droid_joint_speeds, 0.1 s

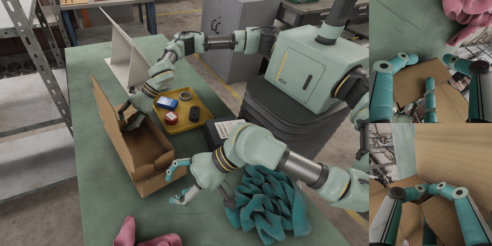R joints 84 37 -84 87 -149 72 61, 719 -199 883, 70 8 -71, -67 42 -61, 1, tips 0 -9 144, 5 1 142, -11 1 144. L joints 86 37 -77 92 -138 77 80, 681 147 938, 62 -25 -74, 62 73 28, 52, tips 0 33 147, 29 -17 146, -30 -18 147. Torso joints 251. Base. Camera 809 388 1460, -36 -61 -71, -87 49 3

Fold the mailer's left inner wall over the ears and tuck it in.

[0.00, 0.00, 0.00, 0.01, 0.00, 0.00, 0.00, 1.00, 0.000, 0.000, 0.000, 0.000, 0.000, 0.000, 0.000, 0.000, 0.000, -0.23, 0.02, 0.23, 0.16, -0.22, 0.13, 0.92, 0.63, 0.000, 0.000, 0.000, 0.000, 0.000, 0.000, 0.000, 0.000, 0.000, 0.000, 0.000, 0.000, 0.00]
